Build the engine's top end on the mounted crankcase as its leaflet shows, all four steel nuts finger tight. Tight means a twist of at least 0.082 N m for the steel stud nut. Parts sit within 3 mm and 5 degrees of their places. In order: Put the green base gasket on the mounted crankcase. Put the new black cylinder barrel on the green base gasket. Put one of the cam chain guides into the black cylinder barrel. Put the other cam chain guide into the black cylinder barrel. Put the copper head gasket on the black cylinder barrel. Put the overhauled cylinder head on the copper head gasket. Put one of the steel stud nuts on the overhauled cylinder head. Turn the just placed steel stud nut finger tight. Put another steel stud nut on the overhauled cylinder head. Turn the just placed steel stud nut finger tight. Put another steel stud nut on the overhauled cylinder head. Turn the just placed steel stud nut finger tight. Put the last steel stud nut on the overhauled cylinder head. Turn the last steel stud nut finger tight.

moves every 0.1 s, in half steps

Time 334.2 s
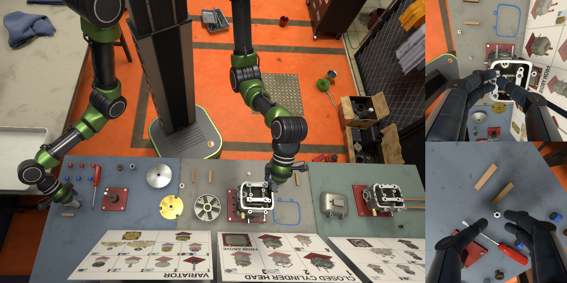C566 R371757299500600500426500567025t500478645i512520647m488520647e412697378 L559700301502600494492494400000t500508645i512491646m488492646e541683398

L485508420510500503500
L488516439509500502500
L492522465
L497524485
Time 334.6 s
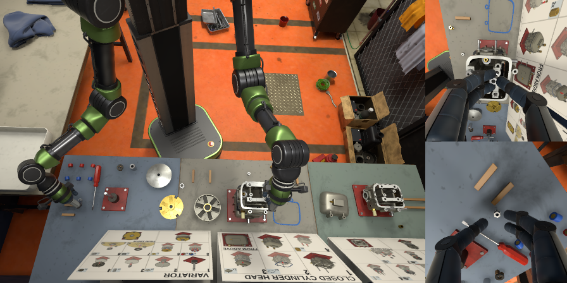C566 R371757299500600500426500567025t500478645i512520647m488520647e413697378 L556702289500600501492501400000t500508645i512491646m488492646e541673387

hold
L500508503
hold
hold
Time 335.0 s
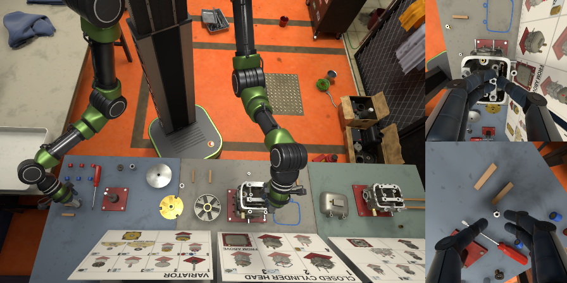C566 R371757299500600500426500567025t500478645i512520647m488520647e413697378 L556705288500600500492500400000t500508645i512491646m488492646e541674387

hold
hold
L503502503
L505506504497498500500
L505510504
